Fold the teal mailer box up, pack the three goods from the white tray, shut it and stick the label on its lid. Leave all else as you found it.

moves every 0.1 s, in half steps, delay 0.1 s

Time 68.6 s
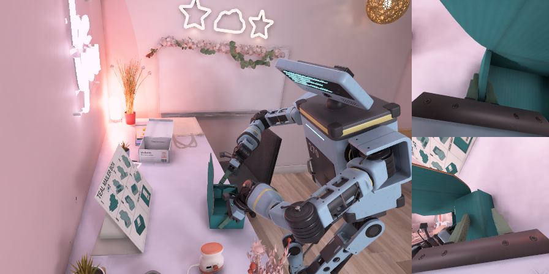C523 R531692539446557438495571570050e596638640 L528705484444583497497502600010e584639416

R481510473540500502500
R486514488538500500496
R488516495536500501500
R487516498536500501500e459490457
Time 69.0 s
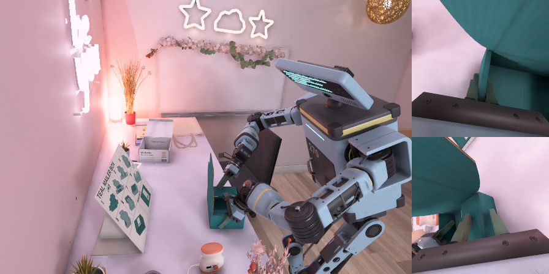C523 R528694534445571456494550587042e585639630 L528705484444583497497502600010e584639416

R485514499539502502500e458488455
R485514499539502502496
R487516500539500502500
R488520502538500500504
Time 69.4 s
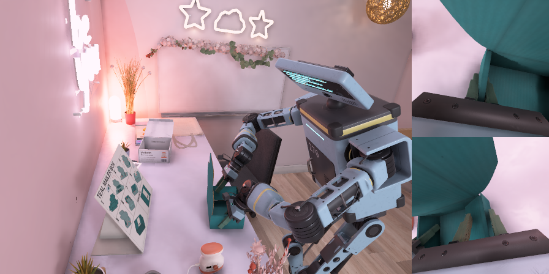C523 R526696533444579477494524597038e577637620 L528705484444583497497502600010e584639416

R493534504542502501500
R499548504543502503500e474510433
R501542504532500502500
R499526503517500501486
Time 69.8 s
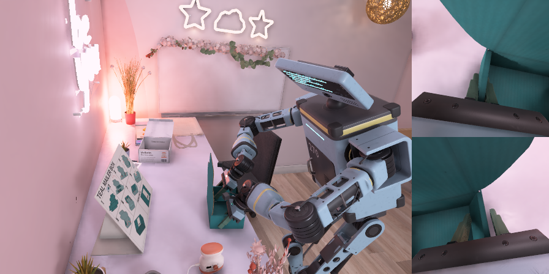C523 R525703534442581501494495600042e571638608 L528705484444583497497502600010e584639416

R500514506
R499506511497502499474
R499502515493502498500
R498502513493500498490
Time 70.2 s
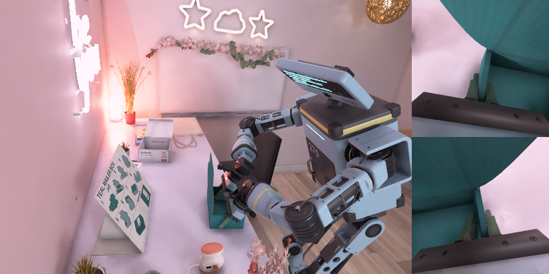C523 R525705535442582501494494600019e570639606 L528705484444583497497502600010e584639416

R499502509498500501492
R498502507503502501493
R497502505503502501493
R499502503503502501495
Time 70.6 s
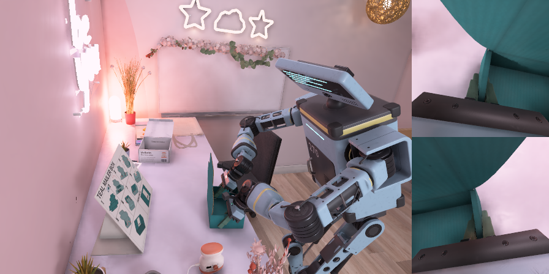C523 R525705536443582498494497600010e572639610 L528705485444583497497502600010e584639416

R499502503503500501495
R499502503503500501497
hold
R499504503
R499512503
R499520503
R499528503
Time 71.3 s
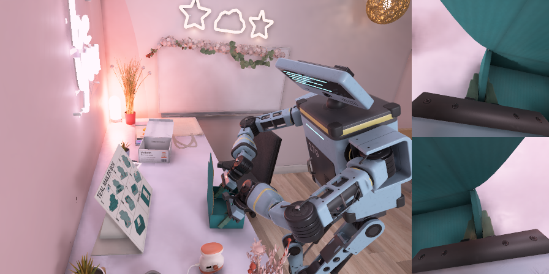C523 R525705536443582498494498600009e572639610 L528705485444583497497502600010e584639416

R499534503502500499508
R499536503
R497538503
R497534503
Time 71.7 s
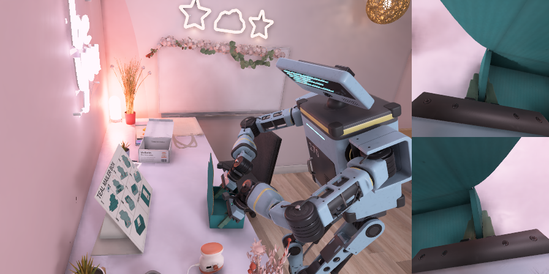C523 R525706536444583498494498600010e572640609 L528705485444583497497502600010e584639417

hold
R495532504
hold
hold
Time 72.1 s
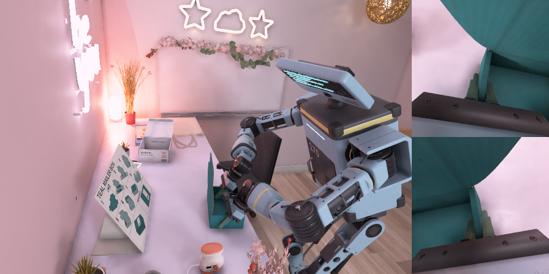C523 R525707536445583498494498600010e572640609 L528705484444583497497502600010e584639417

hold
R496502499500500500500 L496502499500500500500
hold
hold
R498504501
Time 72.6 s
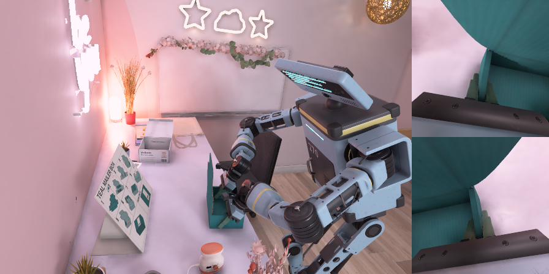C523 R525706536446584498494498600010e572640609 L528705484445583497497501600010e584639416

hold
R500500500500500500500 L500500500500500500500
hold
hold
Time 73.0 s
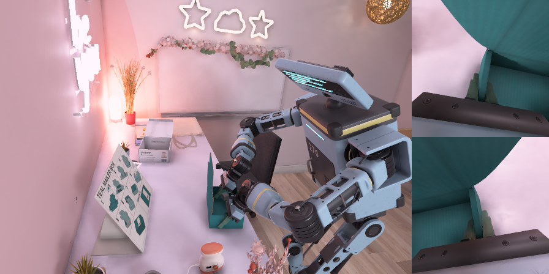C523 R525706536446584498494499600010e572640609 L528705484445583498497501600010e584639416

L500502500
R500502500 L500502500
R500502500500500500520 L500502500500500500521
hold
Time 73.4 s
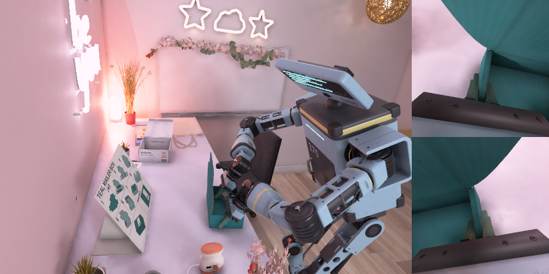C523 R525706536446584498494499600010e572640609 L528705484445583498497501600009e584639416

hold
hold
R502494499502498506500 L503494501496500501500
R511474503505498509500 L512474505493500504500
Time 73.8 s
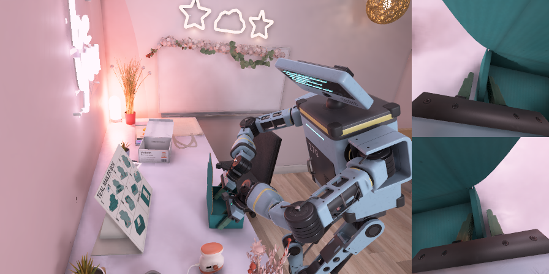C523 R525706536445584498494498600030e572640610 L528705484445583497497501600030e584639416

R525454505 L521456506
R539438504 L528448503
R548426506e497472522 L532446502
R554412512e495462525 L539440502e496474487
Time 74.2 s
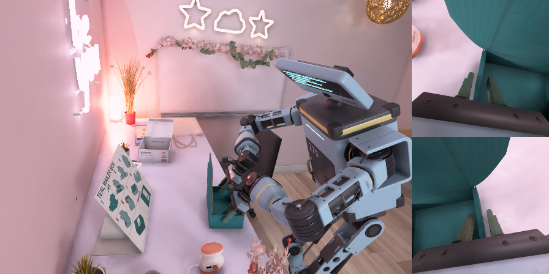C523 R532695537442582499494497600030e572637612 L533695485443582495497504600030e584637415

R555410528499504498500e500460534 L542434499499502498500e496468482
R544420559497514499500e514462550 L543432488497508497500e502464472
R529430583499522498500 L540438473493522492500e513456454
R509432594499524496500 L532448456488544483500e527440433
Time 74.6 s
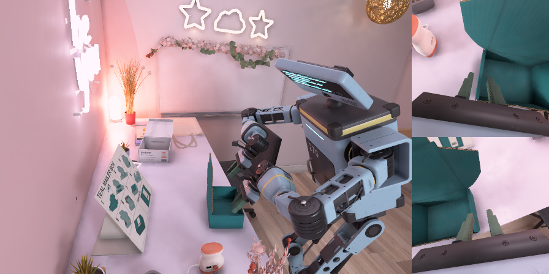C523 R542677546443582502500498600030e573629620 L542681484444583497502505600030e584630410

R493430595499526496513 L529458440482560476503e541430420
R479426593499528496500 L534466435481566474500
R472422589497528497525 L542470436481568474500
R469422586497526497500 L556478444481568473500
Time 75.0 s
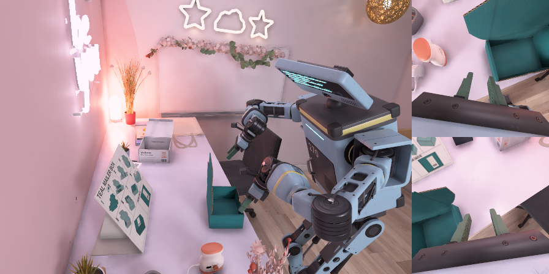C523 R540661566446583512519499598049e581619634 L549672471459591507545514588033e592617395

R467422586499526496513 L564482452481568473503
R467422586499528496500 L569486459481568473500
R468422584497528497512e528458527 L571488460481568474500e531472478
R469422586497526499500 L572490462481568474500e524472482
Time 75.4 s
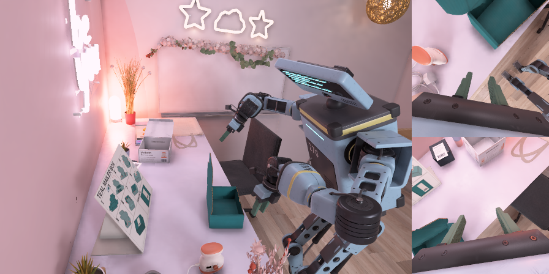C523 R533644584451585520538500592075e588611643 L563668461481598509584512553036e602609385

R469420586499526498512 L568490463482562476504
R469422586499526496500 L556492472483552480500
R471426579497524499507 L538494480489536485500
R476442564499520498500 L518498490493518492500
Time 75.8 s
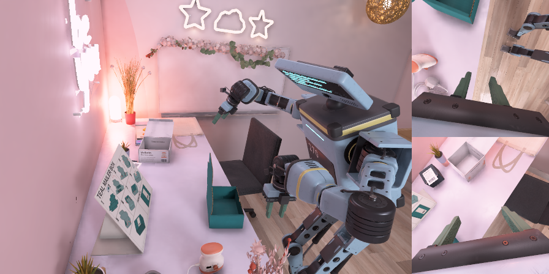C523 R526627603457586527555501583099e592604646 L576666454498600501599502512040e606605382

R484460543499514498500
R492480521500508500500 L500500500500500500500
hold
hold
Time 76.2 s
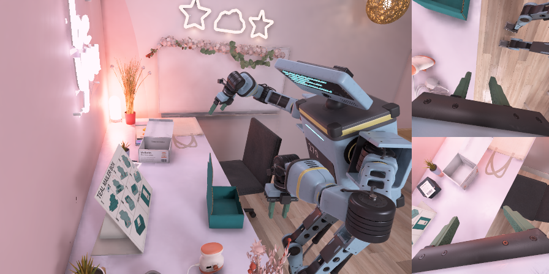C523 R523620610461587530562501578100e592601646 L577666453500600500600500507040e606604382

hold
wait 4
R502510533499494498500 L507464496
R504520570499486496500 L514424491
R504524597498482494500e572502542 L518396492
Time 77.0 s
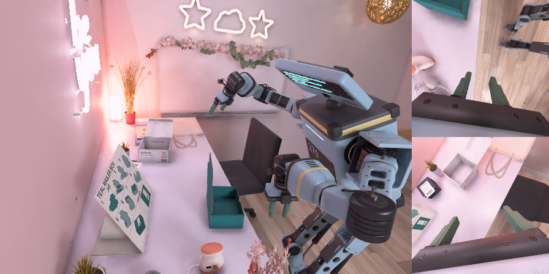C523 R523621613461587530561500579100e594601648 L578663453500600500600500508040e607603382

R504528606498480494500 L523386493
R503528608498480494500 L522382489
R503530608498480494500 L521386487
R504528610496480495500e533504512 L518402490e516456499
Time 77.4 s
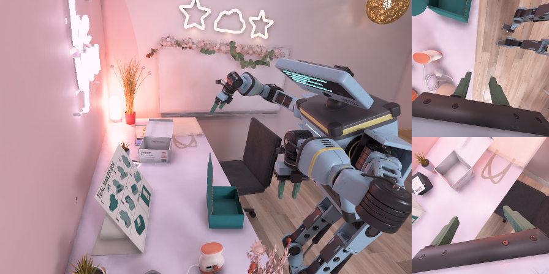C523 R524627635461589523549499587100e610602656 L582639451499600500600501508040e612593380

R504528610498480494500e543502516 L515428493
R504528610499478496500 L507462496
R504526610499478496500 L502488499
R503530608498480494500 L500500500
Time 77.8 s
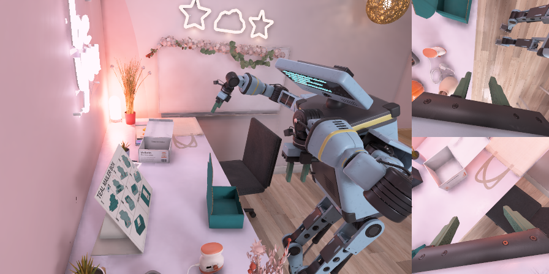C523 R525632659462591515535499594100e619603659 L585623449499600500600501508040e614587380

R503528608498480494500
R503528608498480494500
R502528604501480496500
R503526587501482496500
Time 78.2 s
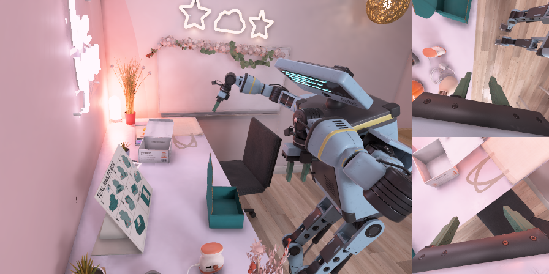C523 R525639682464593507520500598100e618604659 L585623449500600500600500508040e614586380

R502518565501488496500
R500508534501494497500
R499502509
hold
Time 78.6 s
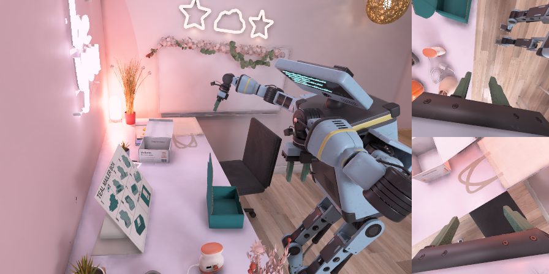C523 R526643697466594503510501599100e610604656 L585623449500600500600500508040e614586380

R499500498
R500500500500500500500
B501498501
B503494502
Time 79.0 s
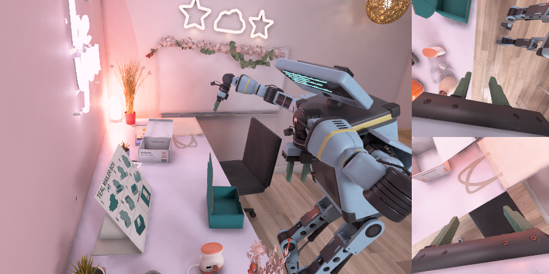C523 R526643697466594504510500599100e610604656 L585623449500600500600500508040e614586380

B506490503
B509486504
B511482505
B513479506
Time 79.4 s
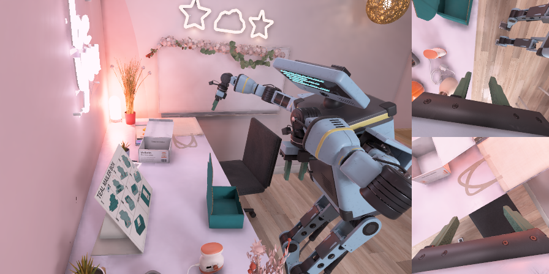C523 R522642699466594503510500600100e606604659 L583623452500600500600500509040e613586383

B515476507
B517473508
B519470509
B520467510
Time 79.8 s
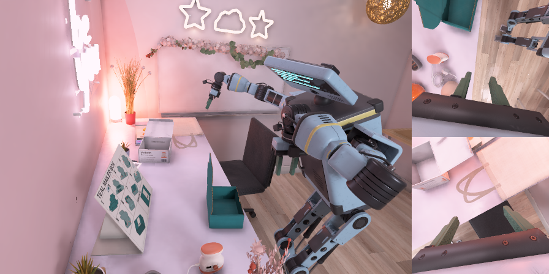C523 R511642706466594503507500600100e596604668 L578623460500600500599500511040e608586392

B521465511
B522464511
B523463511
B523462512
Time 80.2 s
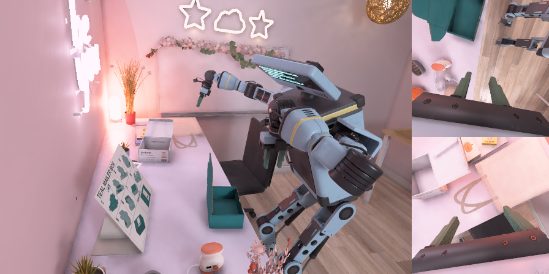C523 R495643715466594501504500600100e581604680 L569623472500600500599500514040e602586404

B524462512
B524462512
B523462511
B522463511
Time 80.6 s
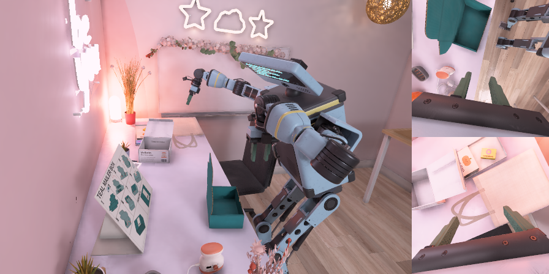C523 R476643725466594500501500600100e563604693 L559623484500600500598500517040e594586418

B522465511
B521467510
B519469509
B518471509
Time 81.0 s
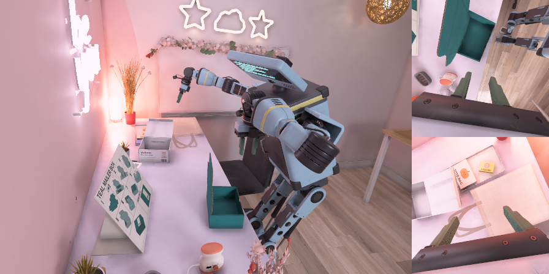C523 R459643734466594499498500600100e547604704 L549623496500600499598500520040e587586431

B516474508
B514477507
B511480506
B509484505
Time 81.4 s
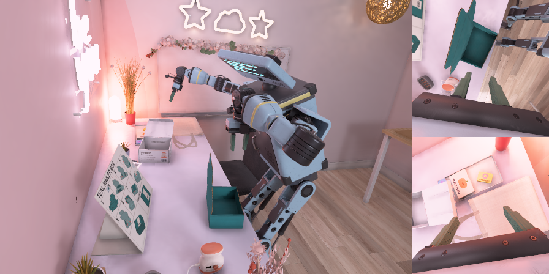C523 R445643740466594498495500600100e535604712 L542623504500600499597500523040e581586440

B507488503
B505493502
B503497501
R501498497
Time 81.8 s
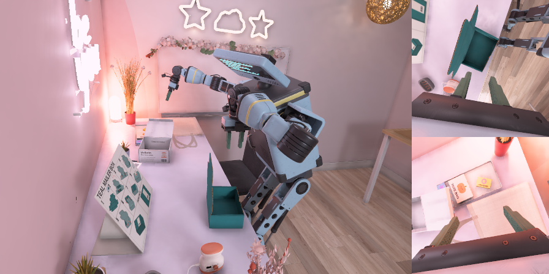C523 R439643742466594498494500600100e529604716 L538623508500600499597500524040e578586444

hold
hold
hold
hold
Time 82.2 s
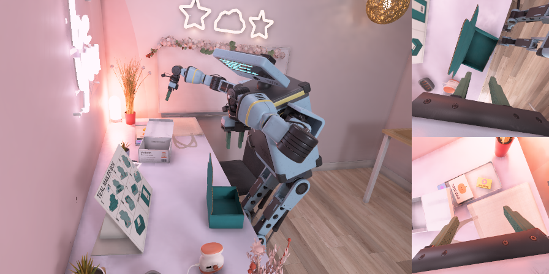C523 R439642742466594498494500600100e529604716 L538623508500600500597500524040e578586444

hold
hold
R507504464503482497495 L505446496
R514512426506464494488 L508402493502500499500
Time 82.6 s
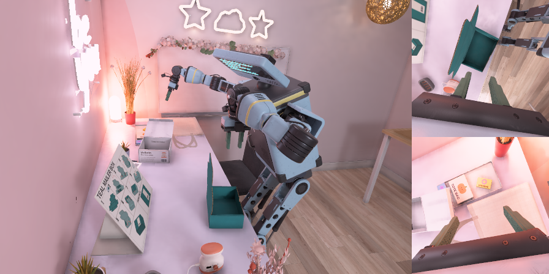C523 R439643741466594498493500600100e529604716 L538623507500600499597500524040e578586444

R519516403510452493500 L507424496
R522518392512444490492
R522518384512442490500
R522518384509442489493
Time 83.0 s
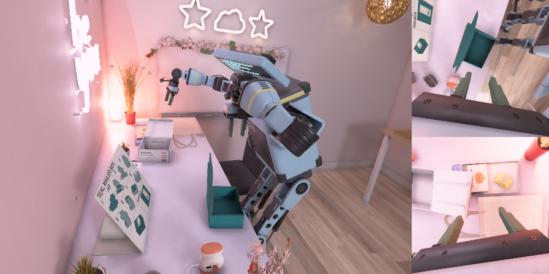C523 R444646720474596494456494590080e533605719 L539610507500600500597500524040e578582445

R522518386509442489500 L500500500
R522520386510442491493
R521526388512442490500e477504486
R522534390511442488493
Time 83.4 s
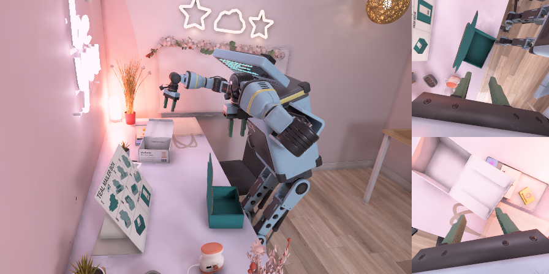C523 R448650695484598492423492563066e532607718 L539610507500600500597500524040e578582445

R522540390509442489500 L500500500
R525546393510442491492
R523548396512442490500
R522554398512446490493
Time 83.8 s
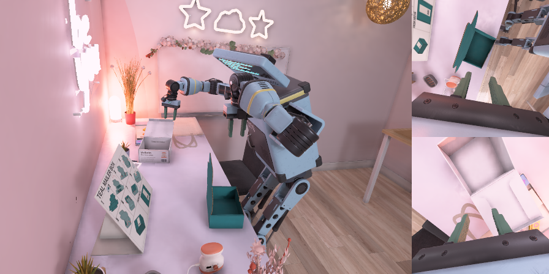C523 R453659672494600496403496523051e524610713 L539610507500600500597500524040e578582445

R519568410508460493500
R515578424503476497496e469526470
R511576450501490497500
R504560473
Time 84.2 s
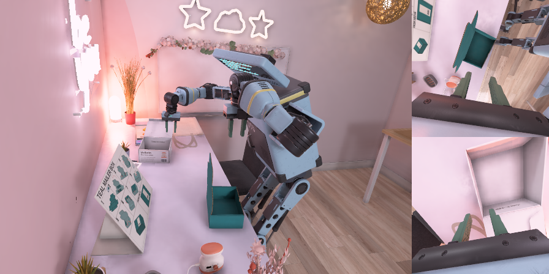C523 R457674654500600500400500497040e516616705 L539610507500600500597500524040e578582445

R503536489
hold
hold
hold
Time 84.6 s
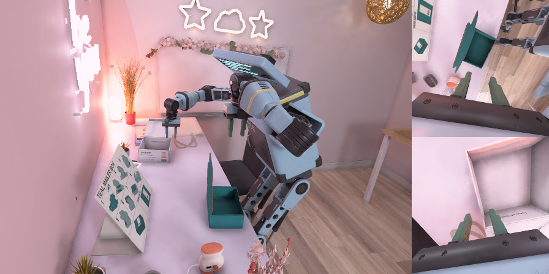C523 R458681652500600500400500497040e514619703 L539610507500600500597500524040e578582445

hold
hold
hold
R501498502
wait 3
R500504500500500500492
